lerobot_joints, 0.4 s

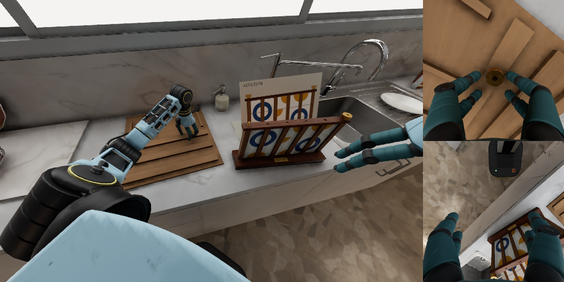R joints -37 136 67 111 -50 94 150, 380 -157 1253, 0 0 -100, 0 100 0, 112, tips 19 -66 131, 19 66 131, -19 66 131, -19 -66 131. L joints 28 44 -13 87 47 -107 86, 489 408 959, 0 1 -100, -20 -98 -1, 41, tips 19 28 131, 19 -29 131, -19 -29 131, -19 28 131. Torso joints 784. Base. Head 32 49. Camera 120 42 1482, 56 34 -75, 52 -85 0
{"right_j1.pos": -36.8, "right_j2.pos": 135.7, "right_j3.pos": 67.2, "right_j4.pos": 110.7, "right_j5.pos": -50.4, "right_j6.pos": 93.6, "right_j7.pos": 150.0, "right_grip.pos": 100, "right_thumb_x.pos": 18.6, "right_thumb_y.pos": -65.9, "right_thumb_z.pos": 131.2, "right_index_x.pos": 18.6, "right_index_y.pos": 65.7, "right_index_z.pos": 131.2, "right_middle_x.pos": -18.6, "right_middle_y.pos": 65.7, "right_middle_z.pos": 131.2, "right_ring_x.pos": -18.6, "right_ring_y.pos": -65.7, "right_ring_z.pos": 131.2, "left_j1.pos": 28.4, "left_j2.pos": 44.2, "left_j3.pos": -12.6, "left_j4.pos": 86.9, "left_j5.pos": 46.9, "left_j6.pos": -107.1, "left_j7.pos": 85.7, "left_grip.pos": 37, "left_thumb_x.pos": 18.7, "left_thumb_y.pos": 28.5, "left_thumb_z.pos": 131.0, "left_index_x.pos": 18.6, "left_index_y.pos": -28.6, "left_index_z.pos": 131.2, "left_middle_x.pos": -18.6, "left_middle_y.pos": -28.6, "left_middle_z.pos": 130.7, "left_ring_x.pos": -18.6, "left_ring_y.pos": 28.3, "left_ring_z.pos": 131.0, "t1.pos": 784.2, "forward.pos": 0.0, "left.pos": 0.0, "turn_left.pos": 0.0, "pan.pos": 31.5, "tilt.pos": 48.7}

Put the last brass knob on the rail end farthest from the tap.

{"right_j1.pos": -36.8, "right_j2.pos": 135.7, "right_j3.pos": 67.3, "right_j4.pos": 110.7, "right_j5.pos": -50.4, "right_j6.pos": 93.6, "right_j7.pos": 150.0, "right_grip.pos": 100, "right_thumb_x.pos": 18.6, "right_thumb_y.pos": -65.8, "right_thumb_z.pos": 131.2, "right_index_x.pos": 18.6, "right_index_y.pos": 65.7, "right_index_z.pos": 131.2, "right_middle_x.pos": -18.6, "right_middle_y.pos": 65.7, "right_middle_z.pos": 131.2, "right_ring_x.pos": -18.6, "right_ring_y.pos": -65.7, "right_ring_z.pos": 131.2, "left_j1.pos": 27.8, "left_j2.pos": 44.2, "left_j3.pos": -12.2, "left_j4.pos": 87.7, "left_j5.pos": 47.0, "left_j6.pos": -107.3, "left_j7.pos": 89.4, "left_grip.pos": 26, "left_thumb_x.pos": 18.7, "left_thumb_y.pos": 25.5, "left_thumb_z.pos": 130.0, "left_index_x.pos": 18.6, "left_index_y.pos": -24.6, "left_index_z.pos": 130.2, "left_middle_x.pos": -18.6, "left_middle_y.pos": -24.6, "left_middle_z.pos": 129.7, "left_ring_x.pos": -18.6, "left_ring_y.pos": 24.3, "left_ring_z.pos": 130.0, "t1.pos": 784.0, "forward.pos": 0.0, "left.pos": 0.0, "turn_left.pos": 0.0, "pan.pos": 31.5, "tilt.pos": 48.7}
